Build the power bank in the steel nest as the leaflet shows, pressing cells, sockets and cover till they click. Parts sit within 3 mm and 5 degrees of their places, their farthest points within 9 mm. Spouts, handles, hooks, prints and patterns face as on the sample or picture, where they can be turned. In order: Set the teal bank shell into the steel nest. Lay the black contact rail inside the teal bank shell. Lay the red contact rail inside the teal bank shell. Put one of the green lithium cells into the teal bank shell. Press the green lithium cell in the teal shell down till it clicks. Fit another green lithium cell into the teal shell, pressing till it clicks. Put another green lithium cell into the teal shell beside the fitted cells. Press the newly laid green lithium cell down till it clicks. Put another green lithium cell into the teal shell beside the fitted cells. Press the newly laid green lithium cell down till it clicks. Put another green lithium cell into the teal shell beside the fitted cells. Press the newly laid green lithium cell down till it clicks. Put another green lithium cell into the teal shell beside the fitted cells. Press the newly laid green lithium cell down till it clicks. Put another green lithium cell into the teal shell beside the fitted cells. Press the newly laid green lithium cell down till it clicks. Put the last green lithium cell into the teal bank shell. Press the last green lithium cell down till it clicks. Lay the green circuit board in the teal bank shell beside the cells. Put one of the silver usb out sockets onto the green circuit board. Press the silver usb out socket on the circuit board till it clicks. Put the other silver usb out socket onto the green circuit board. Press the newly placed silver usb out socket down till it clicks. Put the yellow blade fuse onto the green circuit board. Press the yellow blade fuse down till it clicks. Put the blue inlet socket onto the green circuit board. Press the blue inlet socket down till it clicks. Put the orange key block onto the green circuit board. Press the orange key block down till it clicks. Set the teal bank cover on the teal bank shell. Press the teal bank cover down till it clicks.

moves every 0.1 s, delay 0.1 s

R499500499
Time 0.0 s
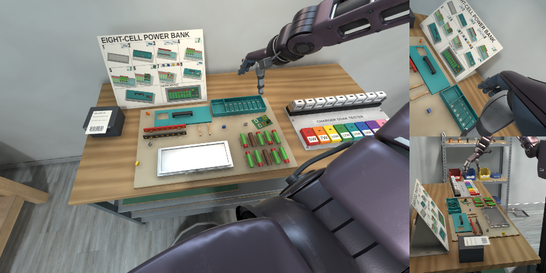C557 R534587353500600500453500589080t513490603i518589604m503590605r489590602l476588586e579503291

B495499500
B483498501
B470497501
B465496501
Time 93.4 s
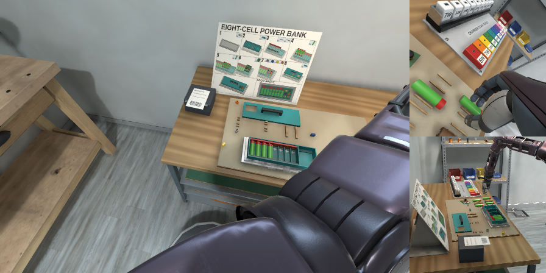C557 R648636302486599500597514480020t512523605i520556606m505555605r492534556l482533550e593534299

R501491496e512492479
R502493493498500501500e512494477
R502495492498501500500e513496475
R502497491e513499476
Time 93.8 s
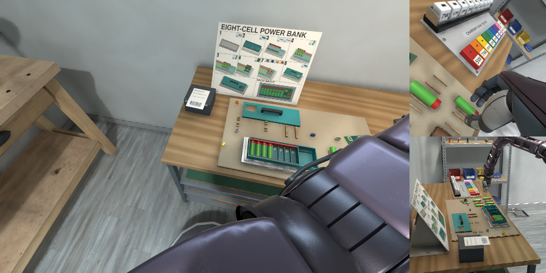C557 R649632300483599498596516479020t512523605i520556606m505555605r492534556l482533550e598530289

R503499491499501499500e512501477
R503501491499500498500e512505477
R503503491499500497500e512508477
R503505492499500497500e511510478
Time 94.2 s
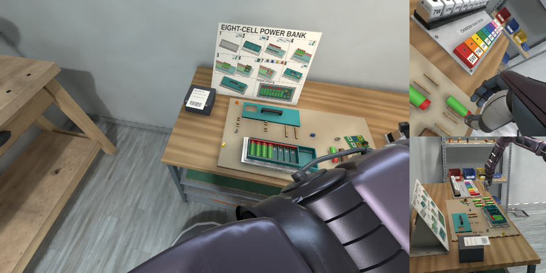C557 R650632296484599496596514478020t512523605i520556606m505555605r492534556l482533550e601530282

R503507494499501497500e510512480
R502508496500500496500e510515482
R501509497501500496500e509515482
R500510498501500496500e507515485
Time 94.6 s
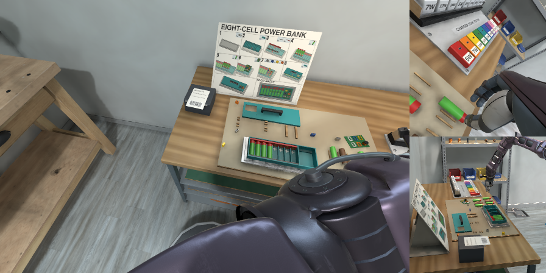C557 R652635294489599496597510477020t512523605i520556606m505555605r492534556l482533550e605534274

R499510500501500496500e506516488
R499510502501499496500e505516490
R499508503501499496500e504514492
R498507504501500496500e503513494
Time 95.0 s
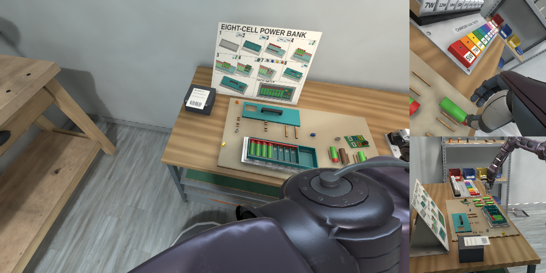C557 R653639294494600497597505478020t512523605i520556606m505555605r492534556l482533550e608539268

R498507504502500497500e503513494
R498506504502499497500e502511496
R498504503e501507497
R497503503e501507499
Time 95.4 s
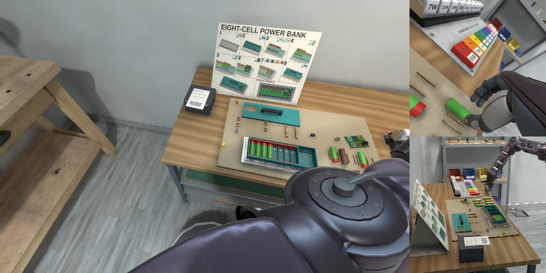C557 R653642295498600499598501478020t512523605i520556606m505555605r492534556l482533550e609544265

R498501502500500499500
hold
hold
hold
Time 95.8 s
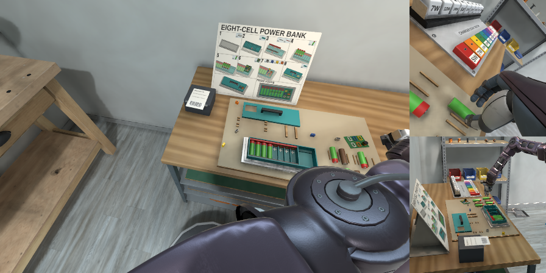C557 R653643296500600500598500479020t512523605i520556606m505555605r492534556l482533550e609546264

hold
R498499501
hold
hold
R498500501
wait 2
R499505500
R499511500501500500500
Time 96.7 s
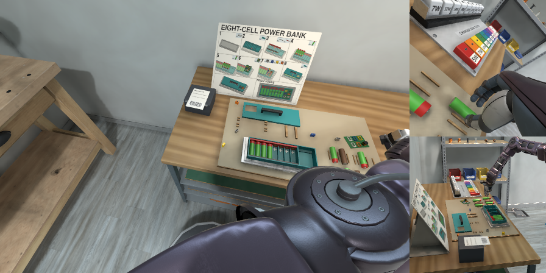C557 R653644296500600500598500479020t512523605i520556606m505555605r492534556l482533550e609546265

R499513500
R499511500
R498507500
hold
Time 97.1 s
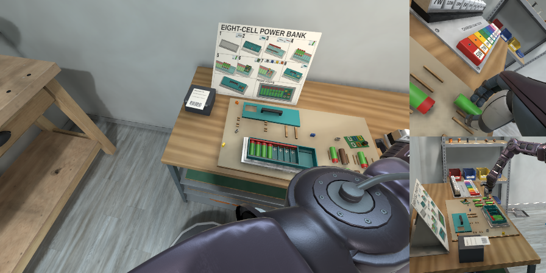C557 R653649296500600500598500479020t512523605i520556606m505555605r492534556l482533550e609548268

hold
R499499500t501500499
hold
Rt500501500i500494500m500495500
Rt500499500
Ri500493499m500495500
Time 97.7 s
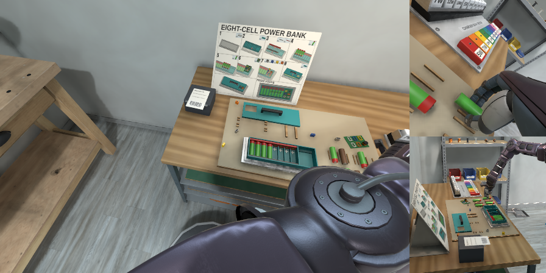C557 R653649296500600500598500479018t513523604i520554606m505554605r492534556l482533550e609549268

Rt500504499i500497499m500499499r500500499
Rt501509498i499497498m500497498r500500498l500500498
hold
Rt501508498i499494498m500496498r500500497
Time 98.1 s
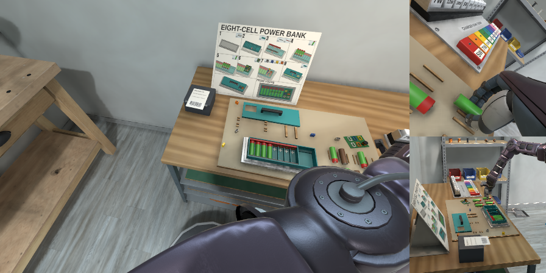C557 R653649296500600500598500479015t513524604i520552605m505553605r492534555l482533549e609549268

Rt501508498m499495498l501500498
Rt501509498i499493498m499494498r500500498
Rt501511498i499493498r500500498l501500498
R498495500t501512497i499492498m500493498
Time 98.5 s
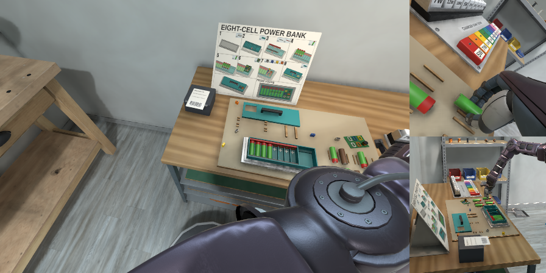C557 R653649296500600500598500479014t512525604i520551605m505552605r492534552l483533547e609549268

R498486500t501513496m500493497r500501498l500501498
R494474501500496500500t502515496i499490497m500491497
R487464503500489500500t502516495m500491497r500501498
R479464506500480499500t502518494i498490496l500501499
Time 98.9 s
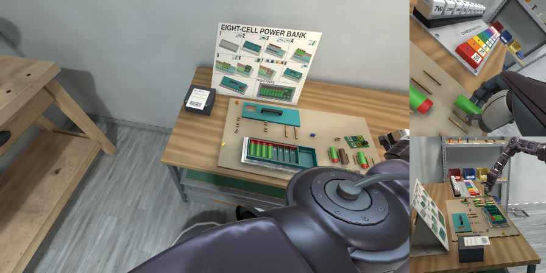C557 R651640296500600500599500485013t512525605i520550605m506551605r492534550l482534545e609543262

R472474509500471499500
R466487511500465499500m499492496r499501498l500501498
R464496512500464500500
R464499512501464500500
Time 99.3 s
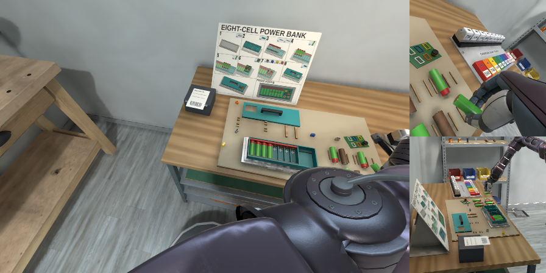C557 R641633300501600500597499522013t512525604i520550605m506551605r492535548l482535544e609536255

R465500511501464500500
R464500511501464500500
R464500511500464500500
R464500511500464500500
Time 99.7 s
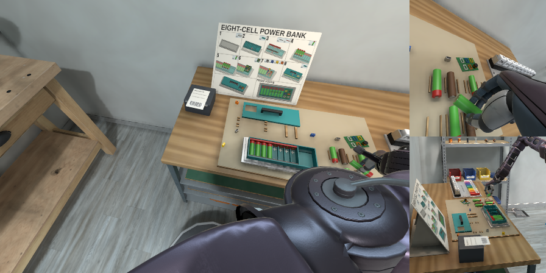C557 R627633304501600501575498566013t512525605i519550605m506551605r491535547l482535543e609536248

R465499511501463500500
R465499511501464500500
R465499511501464500500
R465500511500464500500
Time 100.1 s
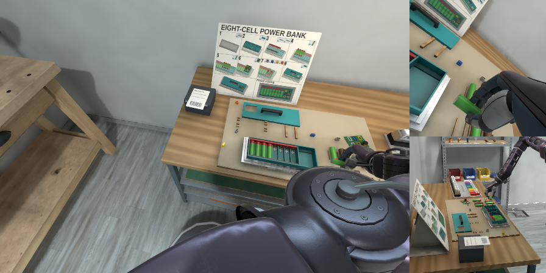C557 R613633309501600502534497594013t512525605i519550605m506551605r491535547l482535543e609537245

R465500512500464500500
R465500512501464501500
R464499512501464501500
R465499511501464500500
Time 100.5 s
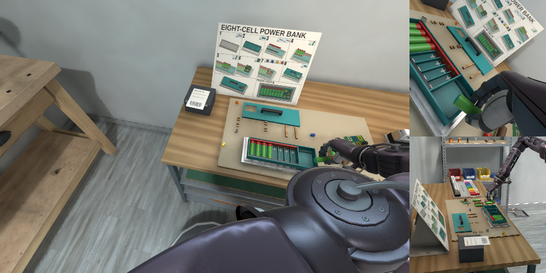C557 R600634313499600503485497599013t512525605i519550605m506551605r491535547l482535543e609538247

R465499511500464500500
R465499512500464501500
R465500512500464501500
R465500511501464501500
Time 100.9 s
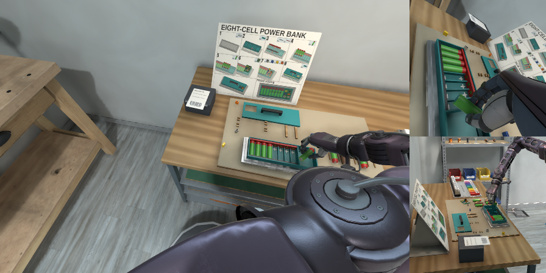C557 R586633317497600502439496579013t512525605i519550605m506551605r491535547l482535543e610540255

R465499511501465501500e498510529
R465499511500466501500e497513530
R467500511500467500500t502519493i499492497m499493497r500501499
R473504509500473500500
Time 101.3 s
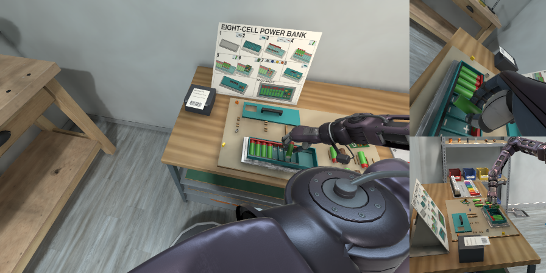C557 R573633322495600501409495542013t512525605i519550605m505551605r491535547l482535543e609543267

R483510505500483500500
R491511502500492500500
hold
R498502500
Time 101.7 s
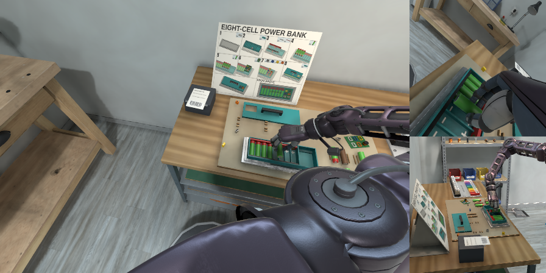C557 R567637323495600500402495521013t512525604i520551605m505551605r491536547l482535543e607548277

hold
hold
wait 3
R500499499
hold
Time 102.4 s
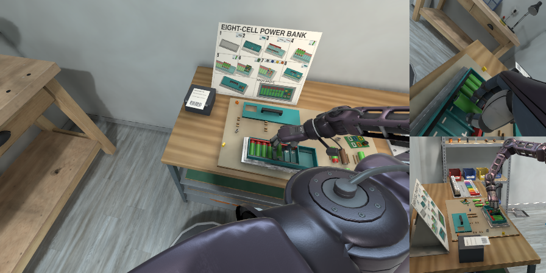C557 R567637323495600500402495521013t512525604i520551605m505551605r491536547l482535543e607548277

hold
R499500500
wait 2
R498503500501502500500
R497507500502503499500
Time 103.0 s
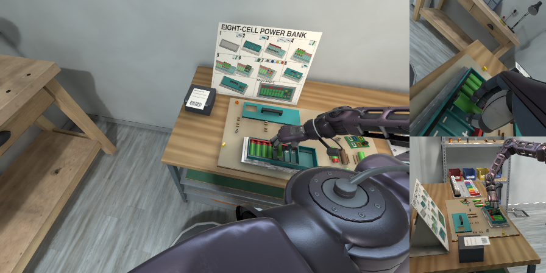C557 R567637323495600501403495522013t512525604i520551605m505551605r491536547l482535543e607548277

R497510500
R498510500
R499507500
hold
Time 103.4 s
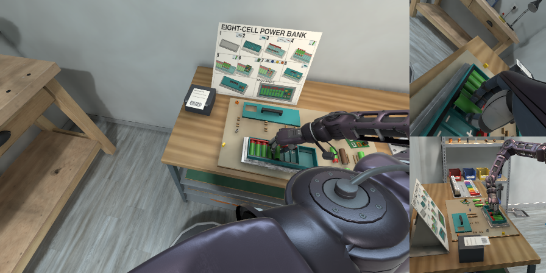C557 R567641323496600502403495523013t512525604i520551605m505551605r491536547l482535543e607549278

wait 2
Rt500509498i499495499m500496499
Rt499500500i500499500m500499500
Rt500498500i500502500m500502500
Rt500498500i500503500m500503500
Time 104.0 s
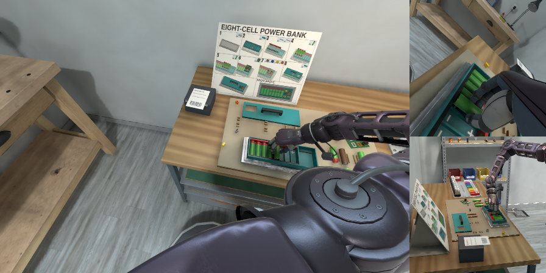C557 R567641323496600502403495523014t512524605i520551606m505552606r491536547l482535543e606549278

hold
hold
R499495500500500499500t501500500i500502500m500501500r500499502l500500501
R501488500500500498500
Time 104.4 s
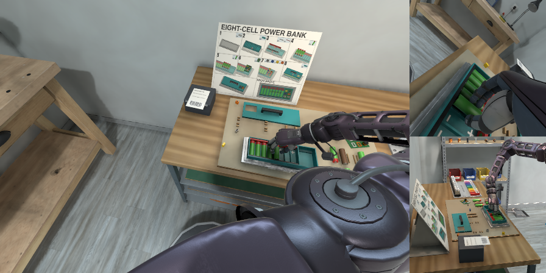C557 R567641323496600502403495523019t512523605i520554606m505555606r491536547l482535543e606549278

R505488499498499495500r500499503l500499503
R509496498497498491500
R510505498496498491500r500499505l501499504
R507510499l500500503
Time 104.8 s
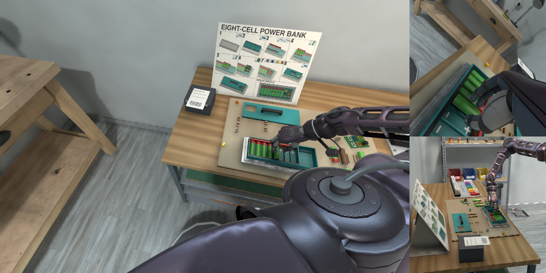C557 R569638323502600500403502522020t513523604i520555606m505555606r492535550l482534545e607546277

R504512500r500499504
R502514500r500500502l500500501
R501513500500500499500
Rr500500501
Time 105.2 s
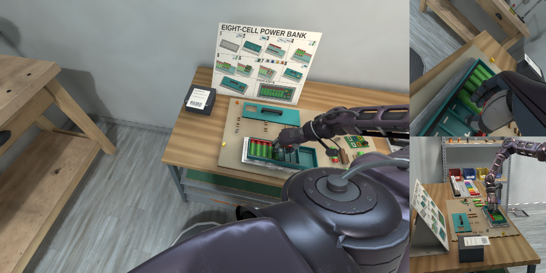C557 R571641323505600498402506521019t513523604i520554605m505554605r492534554l482534548e606547280

R503512500m501503500l500500501
Ri501503502
Rm501504501
R504510500i501504502l501499500
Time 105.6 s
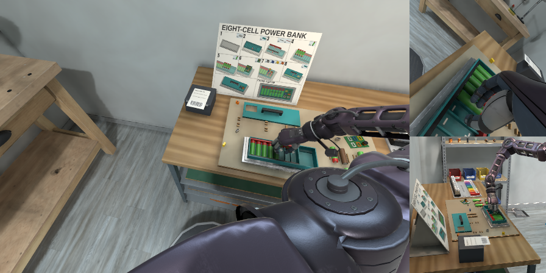C557 R571641324505600499402505521018t513523604i520553604m505554604r492534555l482534549e607548281

R504502500i501505503m500504502
R506494500500503498500l501499500
R512486499500513499500
R519481498500523500500i499500500m500499500
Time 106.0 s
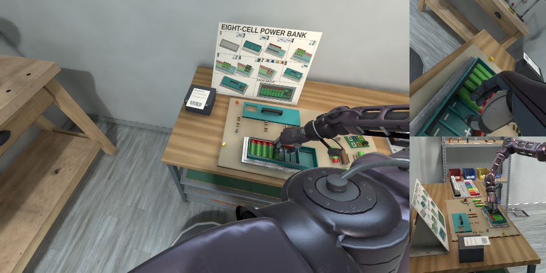C557 R572639323506600498403506524022t513523604i521558607m506557606r492534555l482533549e606546278

R525484497500531500500i499498499m500498499e506486472
R528493498500535500500l500500501
R530499498501536500500i500498499
R530500499501536500500
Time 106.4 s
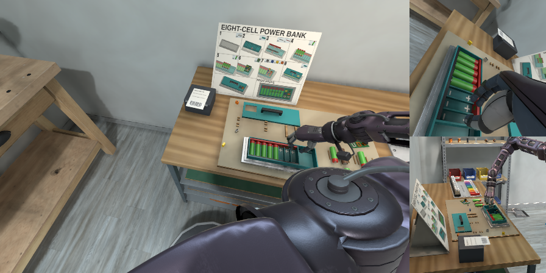C557 R583635322504600496422506562020t513523604i520556606m506556605r492534555l482533550e608541269

R530499498501536500500
R530500498500536500500
R530500498501536500500
R530500498501536500500
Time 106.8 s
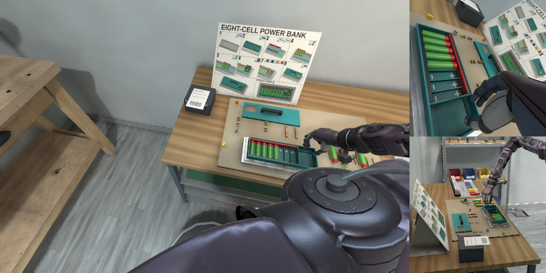C557 R595635322501600495461505592020t513523604i520555605m506556605r492534555l482533550e609537264

R530499498501536500500
R530500498500536500500
R529500499501536499500
R529500499501535499500
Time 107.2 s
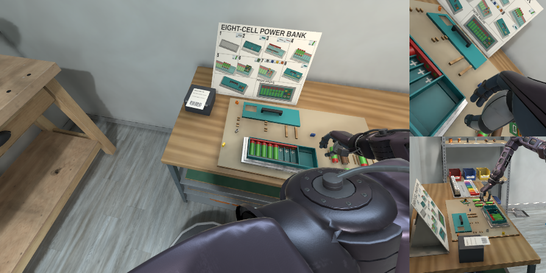C557 R608635321498600496510504599020t513523604i520555605m506556605r492534555l482533550e608535262

R529500498501536499500e496495515
R530500498500536499500e496496517
R529500498500536499500e496498518
R529499499500536499500e496499518
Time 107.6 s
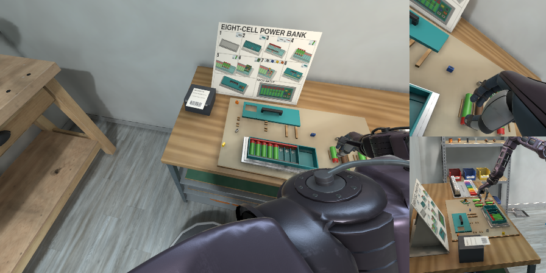C557 R620635320498600498557503582020t513523604i520555605m506556605r492534555l482533550e607532267

R529499499501536499500e496501518
R530499498501536499500e496504519
R529500498500536499500e496506519
R529500498500536499500
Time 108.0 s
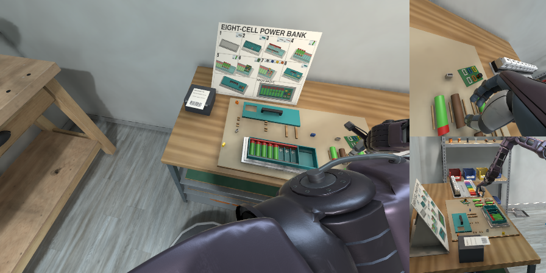C557 R632635319498600500589502545020t513523604i520555605m506556605r492534555l482533550e605532274

R530500498500536498500
R529501498500535498500
R525509498500531499500
R520518499500527500500
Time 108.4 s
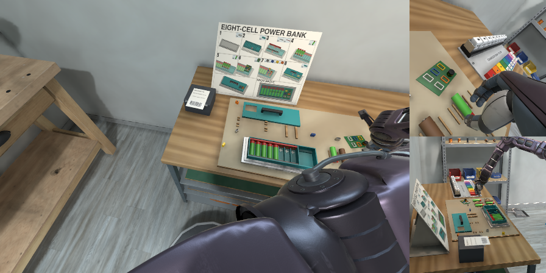C557 R644635319500600501600500498020t513523604i520555605m506556605r492534555l482533550e604536280

R512521499500517500500
R504519500
R500511500
hold
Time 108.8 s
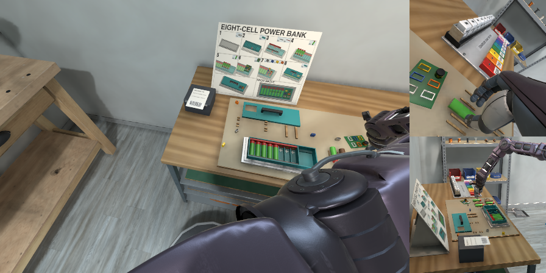C557 R649643318499600501598501478020t513523604i520555605m506556605r492534555l482533550e603546285

hold
hold
R498505500499500499500
R498510500
R498513500
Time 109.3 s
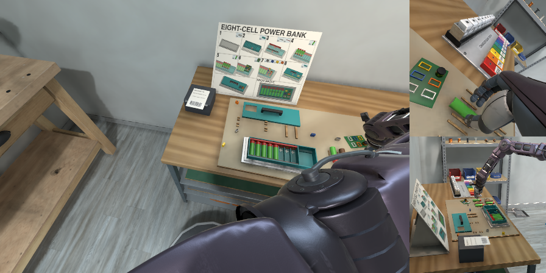C557 R649644319500600500598500479020t513523604i520555605m506556605r492534555l482533550e603548286

R499511500500499500500
hold
hold
R499499499
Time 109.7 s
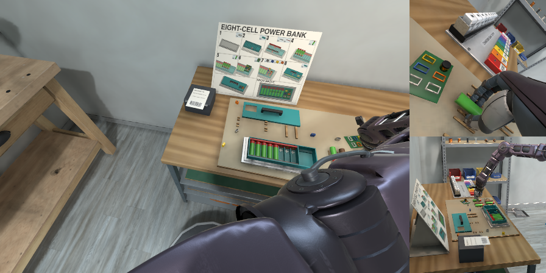C557 R649649318500600500598500479020t513523604i520555605m506556605r492534555l482533550e602551288

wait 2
Rt500505500i500495500m500495500
hold
Rt500505500i500494500m500495500
Rt500504499i500498499m500499499
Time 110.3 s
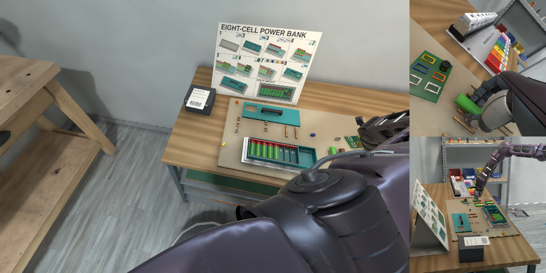C557 R649648318500600500598500479016t513524605i520553606m506553606r492534555l482533550e602551288

Rt501511497i499495498m499496498r500500498l500500498
Rt501518494i498492497m499493497
Rt502519493i498491497m499492496r500500497l501500498
Ri498490496m500491496l501501498
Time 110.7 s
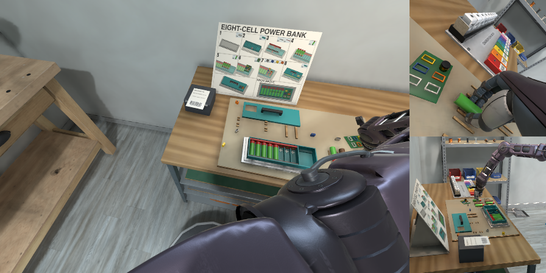C557 R649648318500600500598500479014t513526605i520552605m505553605r492534554l482533549e602551288

Ri499490497r500500498
Rr500500498l500500498
R499495500r500500498l500500498
R499486500
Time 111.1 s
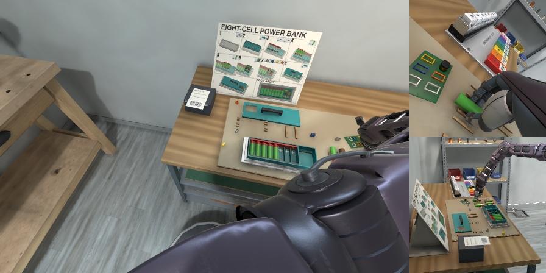C557 R649648318500600500598500479013t513526604i520552605m506553605r492534552l483533547e602551288

R495474500500496500500r500500498l500500498
R488464500500488500500
R481465500500479499500
R474475501500471499500r500501498l500501499
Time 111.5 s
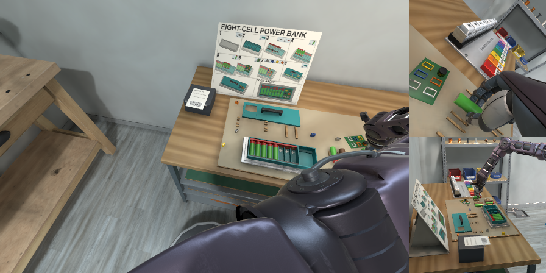C557 R647640318500600500599500486013t513526604i521552606m506552605r492533549l482533544e603543284

R469487502500466500500
R468495502500464500500
R468499501500464500500e504492482
R468500501500464500500
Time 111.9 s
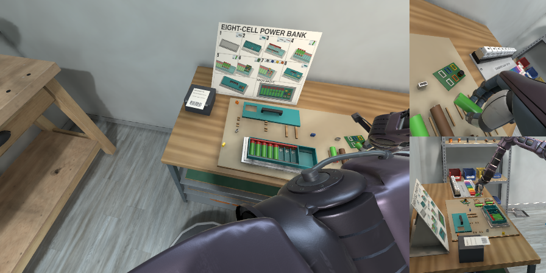C557 R637633319502600500596498529013t513526604i521552606m506552605r492534548l482534543e604532277

R468500501501464500500t502517494r500501499l500501499
R468499502501464500500
R468499502501463500500
R469499502500463499500
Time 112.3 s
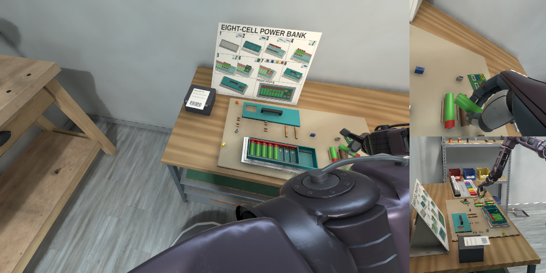C557 R624633320501600502570498571013t513526604i521552606m506552605r492535547l482535543e606531270

R469500501500464499500
R468500502500464500500
R468499502501464501500
R469499502501464500500
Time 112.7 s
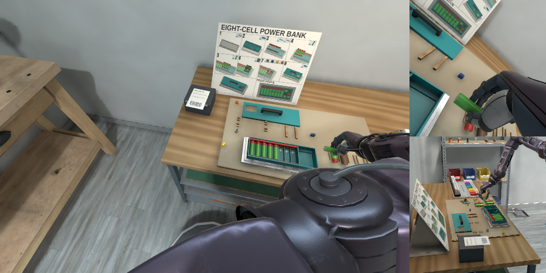C557 R612634320501600502528497596013t513526604i521552606m506552605r492535547l482535542e608533262

R469499502501464500500
R469499502500464500500
R469499502500464500500
R469500502500464501500
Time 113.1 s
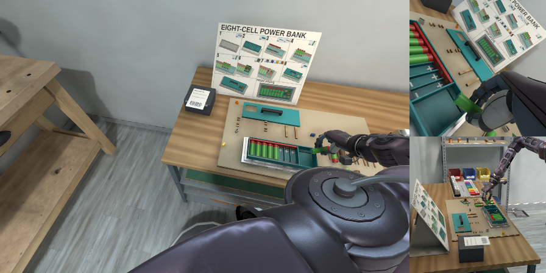C557 R600633321500600504478496598013t513526604i521552606m506552605r492535547l482535542e609539255

R469499502501464501500e503526496
R468499503501464501500
R468499502500465500500
R468500502500464501500
